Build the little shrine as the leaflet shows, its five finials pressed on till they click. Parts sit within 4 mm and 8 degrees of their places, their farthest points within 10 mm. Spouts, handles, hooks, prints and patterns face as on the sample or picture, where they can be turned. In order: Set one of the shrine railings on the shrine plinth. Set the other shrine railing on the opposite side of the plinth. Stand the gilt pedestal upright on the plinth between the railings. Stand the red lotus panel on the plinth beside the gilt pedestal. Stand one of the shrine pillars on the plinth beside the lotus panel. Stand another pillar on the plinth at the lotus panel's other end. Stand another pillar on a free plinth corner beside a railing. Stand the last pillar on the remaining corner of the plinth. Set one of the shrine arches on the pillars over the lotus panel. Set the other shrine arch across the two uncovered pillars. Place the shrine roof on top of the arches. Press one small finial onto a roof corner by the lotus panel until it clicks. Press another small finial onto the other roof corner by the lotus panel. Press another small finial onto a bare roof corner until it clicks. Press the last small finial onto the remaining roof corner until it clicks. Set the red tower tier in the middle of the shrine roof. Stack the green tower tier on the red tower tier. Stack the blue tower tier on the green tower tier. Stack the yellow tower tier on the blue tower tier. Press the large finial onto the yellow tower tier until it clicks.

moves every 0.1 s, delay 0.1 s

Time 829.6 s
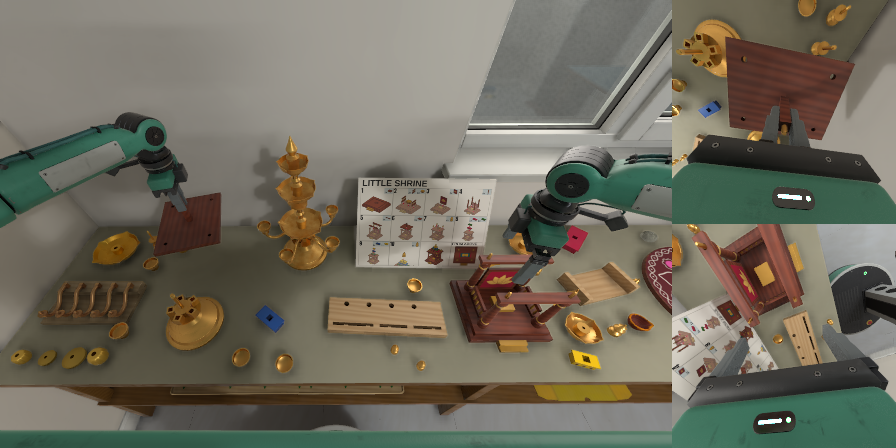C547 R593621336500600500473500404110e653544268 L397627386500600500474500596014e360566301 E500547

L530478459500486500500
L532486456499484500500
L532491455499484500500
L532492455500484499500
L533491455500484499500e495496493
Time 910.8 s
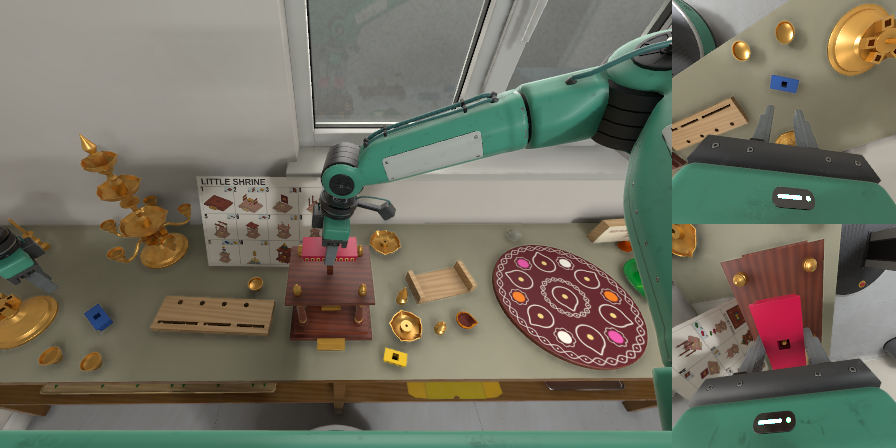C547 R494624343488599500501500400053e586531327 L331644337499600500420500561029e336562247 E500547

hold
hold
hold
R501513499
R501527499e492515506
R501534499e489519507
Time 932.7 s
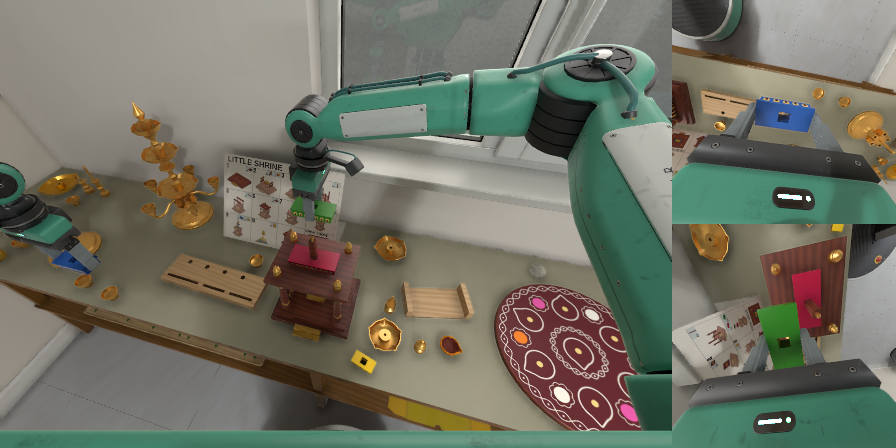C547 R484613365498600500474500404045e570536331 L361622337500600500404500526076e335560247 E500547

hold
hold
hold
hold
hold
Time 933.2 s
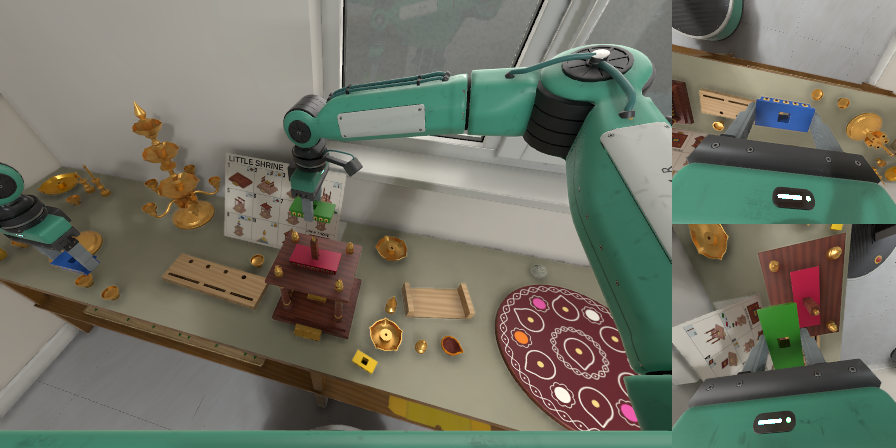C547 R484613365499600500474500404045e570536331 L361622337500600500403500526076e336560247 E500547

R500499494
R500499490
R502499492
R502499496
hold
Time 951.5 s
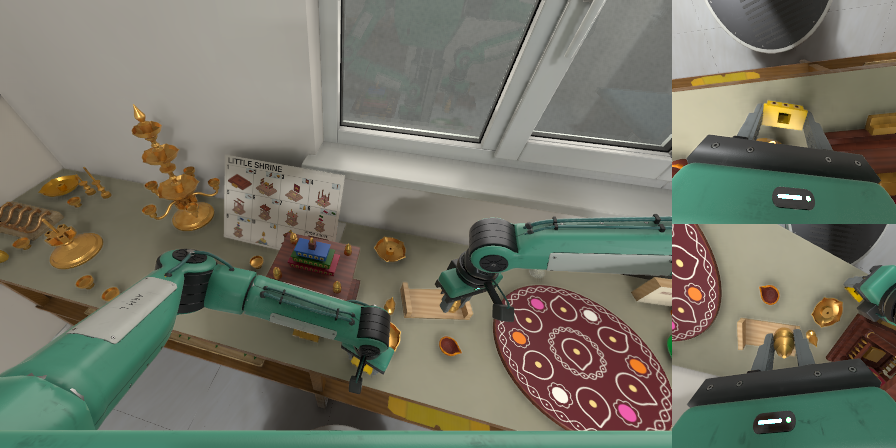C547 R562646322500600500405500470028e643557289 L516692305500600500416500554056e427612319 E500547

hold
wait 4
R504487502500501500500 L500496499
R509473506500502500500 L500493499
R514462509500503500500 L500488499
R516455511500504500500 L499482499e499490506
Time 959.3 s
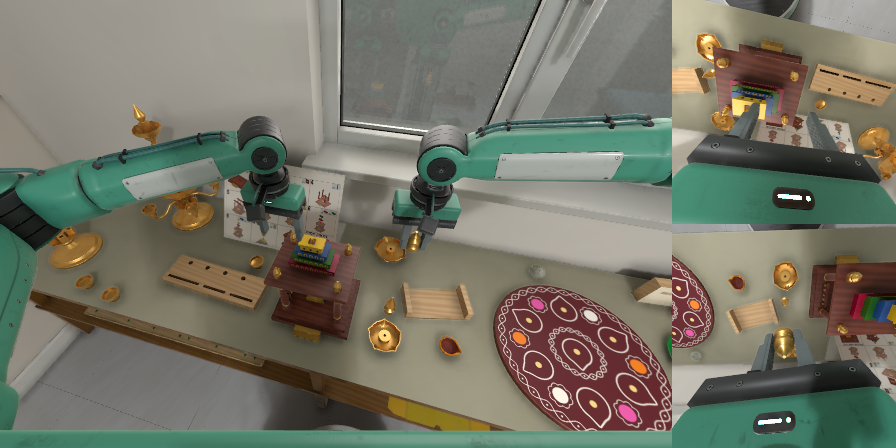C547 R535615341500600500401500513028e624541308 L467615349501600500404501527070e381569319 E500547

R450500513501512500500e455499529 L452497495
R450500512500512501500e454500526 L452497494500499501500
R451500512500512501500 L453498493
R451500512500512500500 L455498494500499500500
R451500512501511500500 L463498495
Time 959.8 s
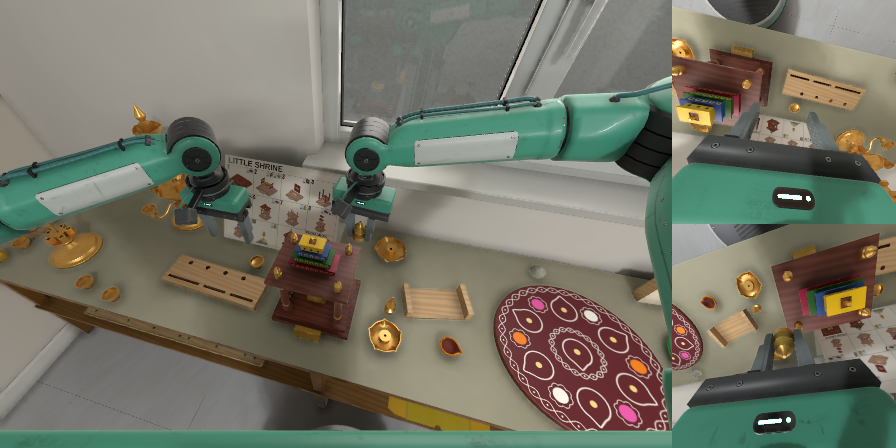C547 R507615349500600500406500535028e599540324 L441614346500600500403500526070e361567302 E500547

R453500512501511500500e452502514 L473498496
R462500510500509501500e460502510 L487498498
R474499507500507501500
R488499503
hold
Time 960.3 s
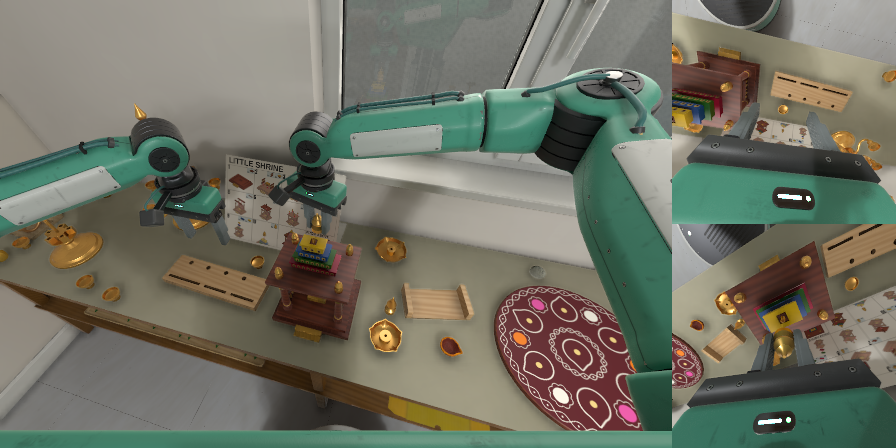C547 R487616354500600500414500551028e578541331 L431614346501600500403501525070e354567293 E500547

hold
L500499498500499500500
hold
hold
hold
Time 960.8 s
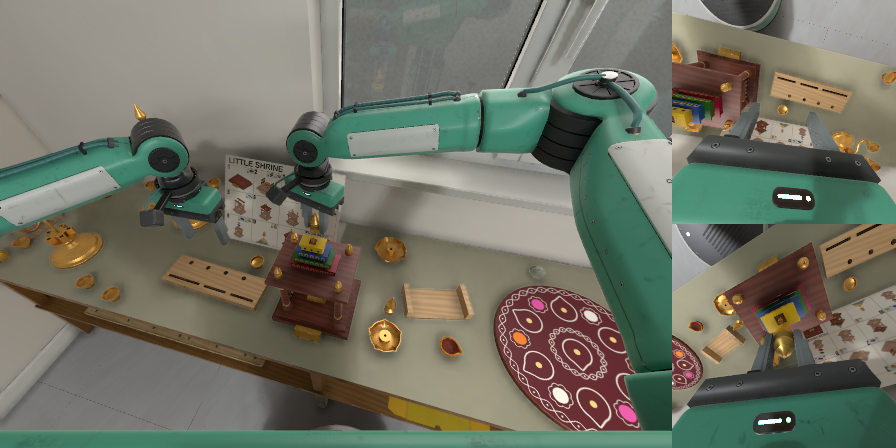C547 R486616354500600500414500551028e576542331 L431614346501600500403501525070e354567293 E500547

hold
R503499499 L502498499
R504499499 L503498499
L503498499
hold
hold
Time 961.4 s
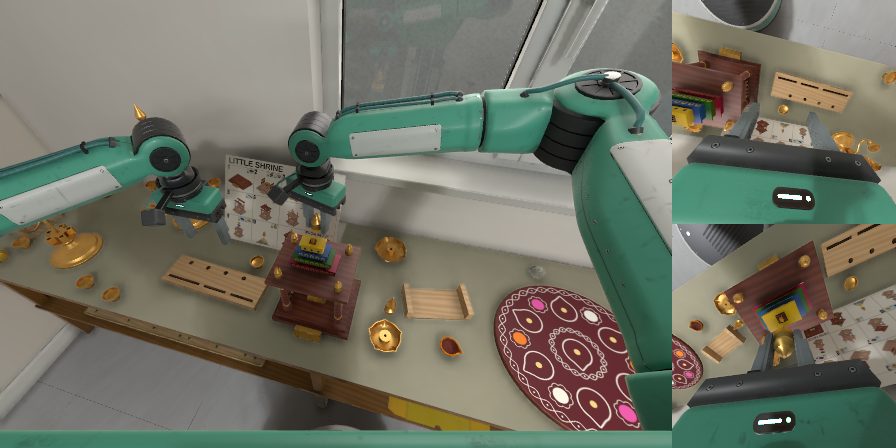C547 R487616354500600500414500550028e577542331 L432613346501600500403501525070e354567293 E500547

R497501491500500499500 L501499499
R494503485
R495505487501500499500
R498507493
R500507497
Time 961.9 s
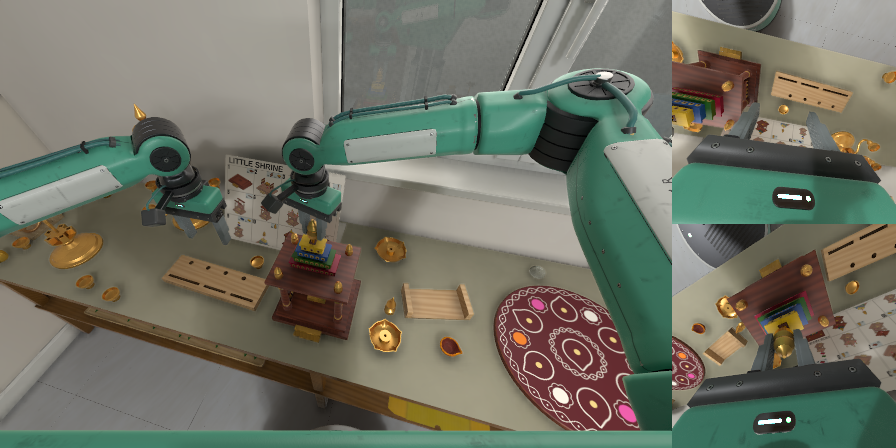C547 R485618350501600501414500551028e575542331 L432613346501600500403501525070e354567293 E500547

R501506499
R501505499
R501505499
R501506499
R501505499
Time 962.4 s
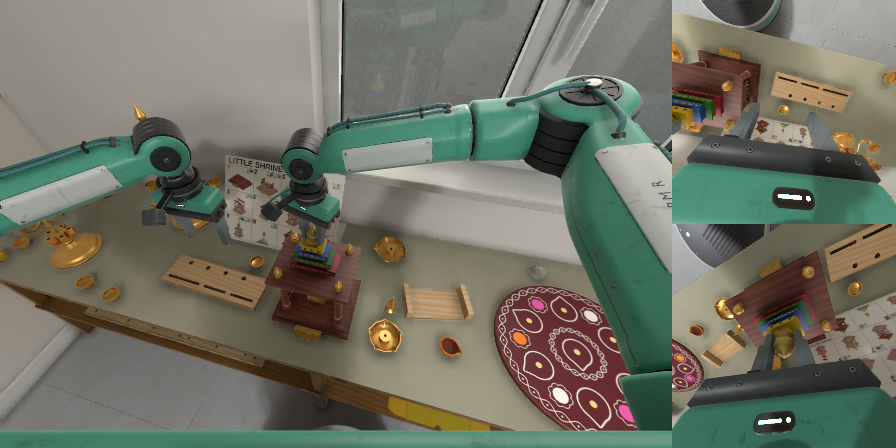C547 R485621350501600501414500550028e574544332 L432613346501600500403501525070e354567293 E500547

R502502498
R502501498
hold
hold
hold
R502500498499500500510
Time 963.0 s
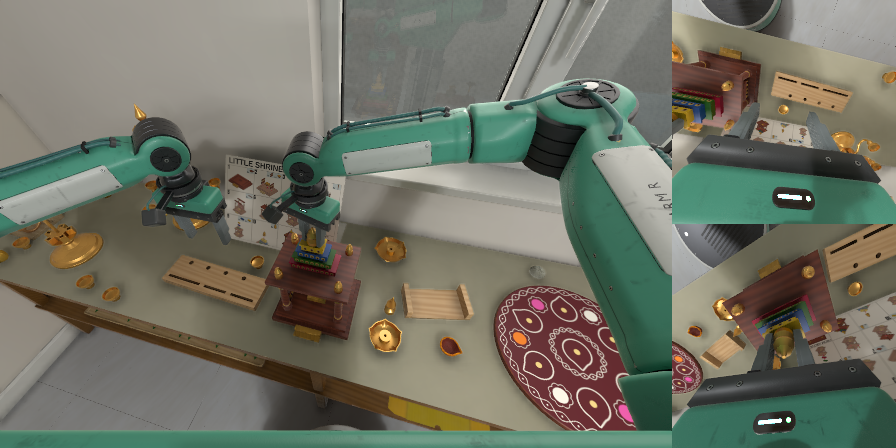C547 R485623350501600501414500551028e574545332 L432613346501600500403501525070e354567293 E500547

R502500498499500500506
hold
R501499499
hold
R501496499
R501493499
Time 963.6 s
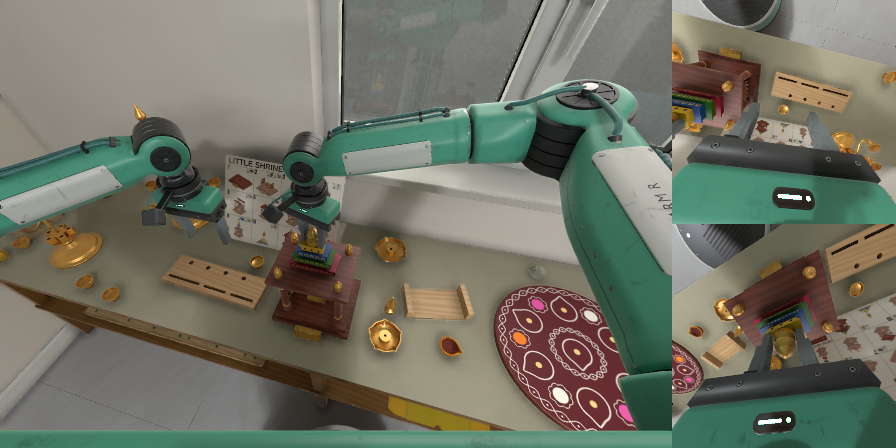C547 R485623350501600500414501551034e574545332 L432613346501600500403501525070e354567293 E500547

R501492500
R501492499501500500500
hold
R501498499
hold
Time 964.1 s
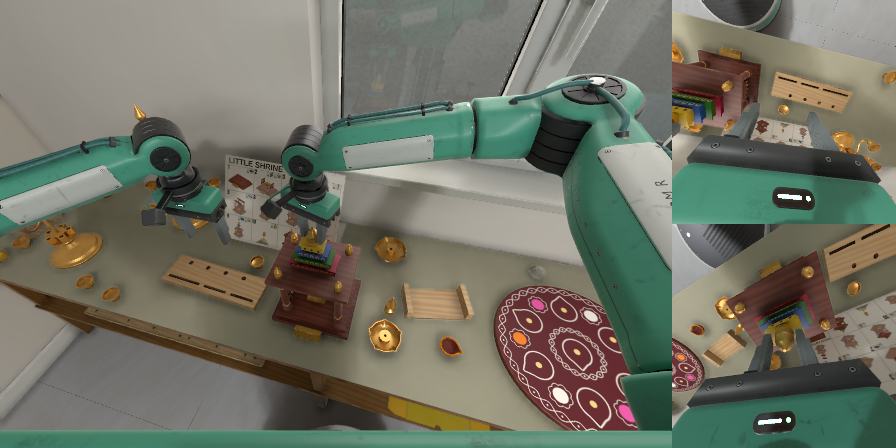C547 R485620350501600501414500551034e575543331 L432613346501600500403501525070e354567293 E500547

R501499499500500500466
hold
hold
hold
R502500499
hold
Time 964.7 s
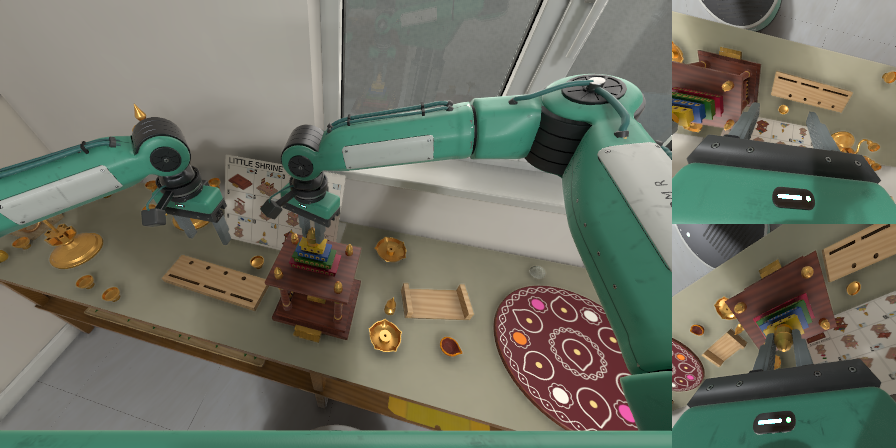C547 R485620350501600501414500551025e575543331 L432613346501600500403501525070e354567293 E500547

R501504499e499500500
R501509499
R502514499
R502517499
R502519499
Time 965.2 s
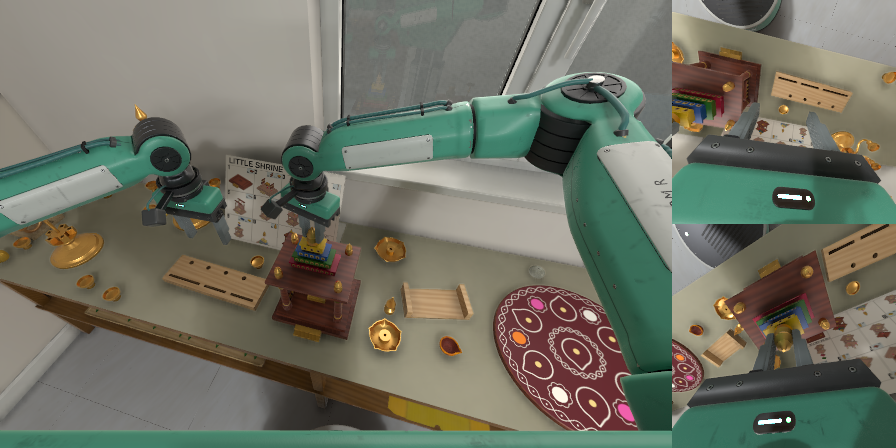C547 R485620351501600502414500551025e574543332 L432613346501600500403501525070e354567294 E500547

hold
R502518499499500500500
hold
hold
R502509498
R502502498499500500514
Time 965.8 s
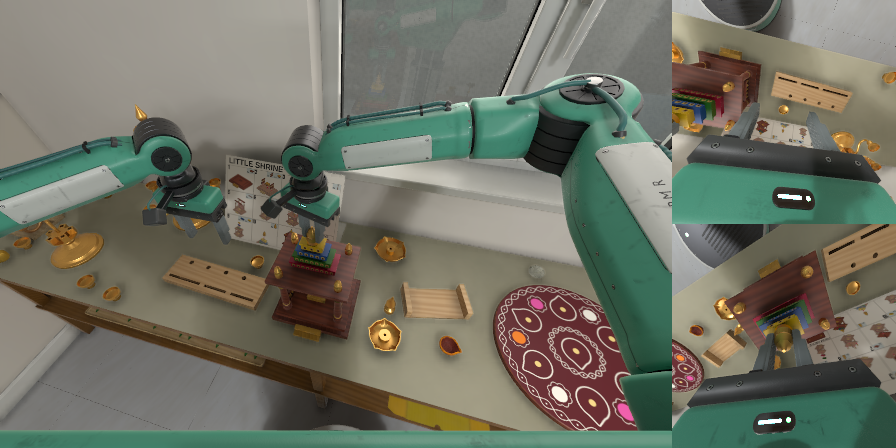C547 R484620351501600501414500551025e574543333 L432613347501600500403501525070e354567295 E500547

R502500499
R501498498
hold
hold
hold
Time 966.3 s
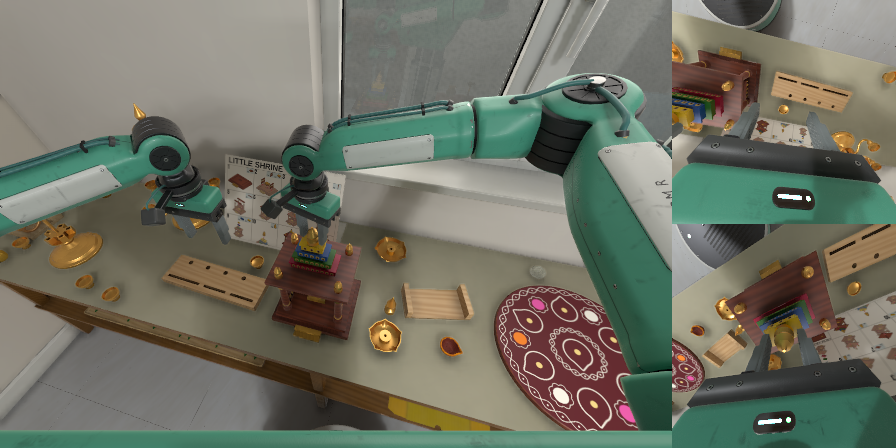C547 R485620350501600500414500551039e575543331 L432613346501600500403501525070e354567293 E500547

hold
hold
hold
hold
hold
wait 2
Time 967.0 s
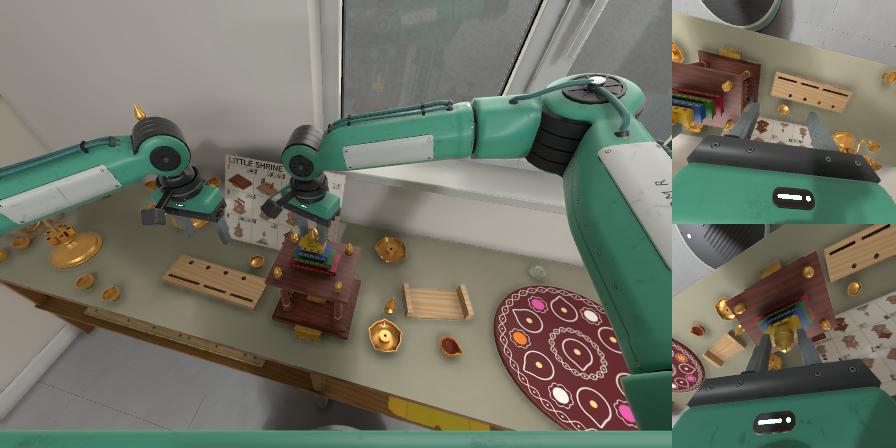C547 R485620350501600500414500551039e575543331 L432613346501600500403501525070e354567293 E500547

hold
R501492498
R501483498
R501472499
R503467497e503482496
R516473488e515483494
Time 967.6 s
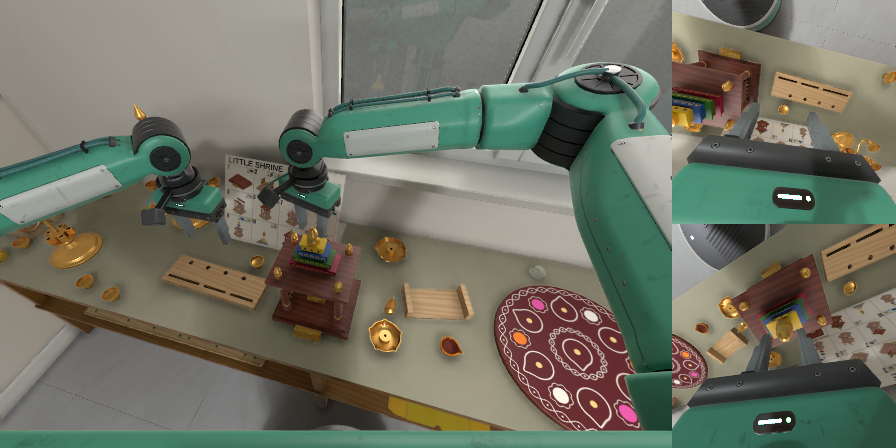C547 R485611350501600501414500551039e575540331 L432613346501600500403501525070e354567293 E500547

R531483478e531488491
R541488472e541491488
R543488470e542492486
R535490475
R525493481
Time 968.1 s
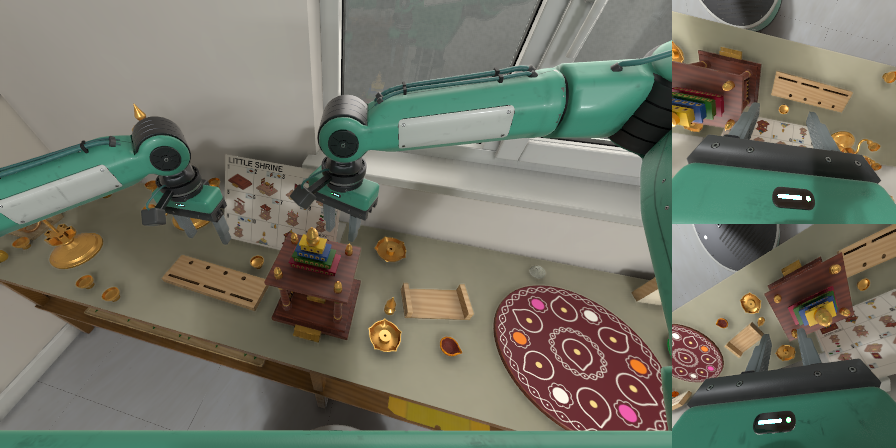C547 R502603338500600501414500551039e592532325 L432613346501600500403501525070e354567293 E500547

R513496490
hold
hold
hold
R501500498
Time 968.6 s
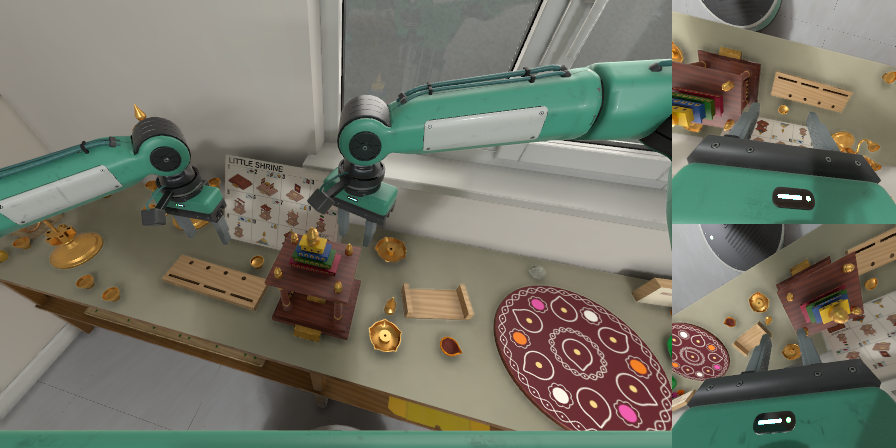C547 R507602335501600501414500551039e599531322 L432613346501600500403501525070e354567293 E500547

hold
hold
R501499499
hold
hold
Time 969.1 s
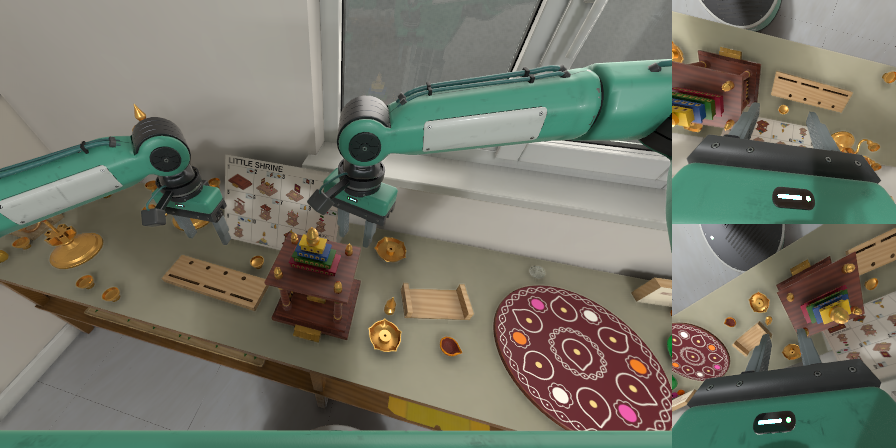C547 R507602335501600501414501551039e598531322 L432613346501600500403501525070e354567293 E500547

hold
hold
hold
hold
hold
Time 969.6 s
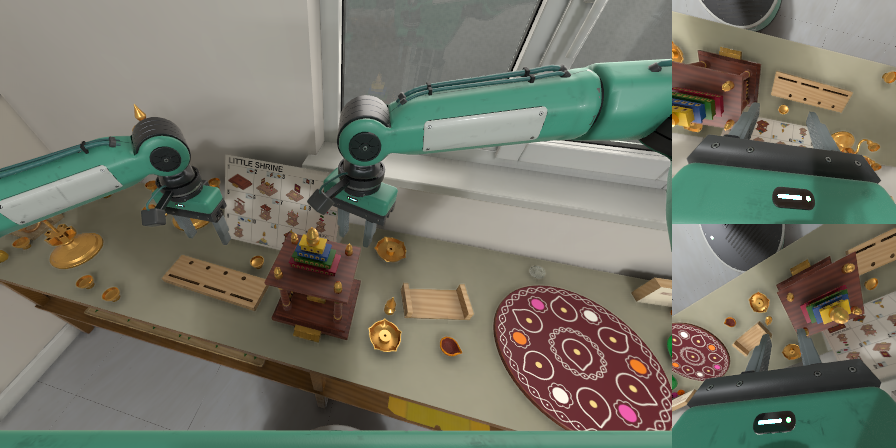C547 R507602335501600501414500551039e598531322 L432613346501600500403501525070e354567293 E500547

done
